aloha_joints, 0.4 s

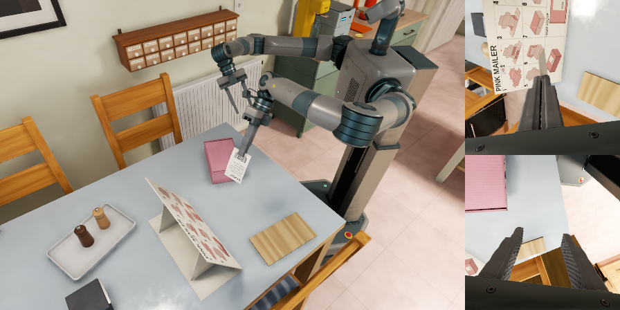R joints 84 27 -72 86 -65 94 -29, 582 -42 335, -36 41 -84, -93 -11 34, 59. L joints 117 40 -110 115 75 -95 24, 646 299 385, 42 40 -81, -59 -56 -58, 0. Torso joints 757. Base. Camera 792 1028 1100, -11 -71 -70, -99 13 2
[2.038, 0.707, -1.926, 2.001, 1.308, -1.651, 0.424, 0.00, 1.471, 0.467, -1.255, 1.499, -1.140, 1.642, -0.509, 0.46, 0.757, 0.000, 0.000, 0.000]

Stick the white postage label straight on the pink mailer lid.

[1.919, 0.527, -1.924, 1.979, 1.211, -1.546, 0.436, 0.00, 1.461, 0.460, -1.363, 1.395, -1.383, 1.640, -0.686, 0.29, 0.757, 0.000, 0.000, 0.000]
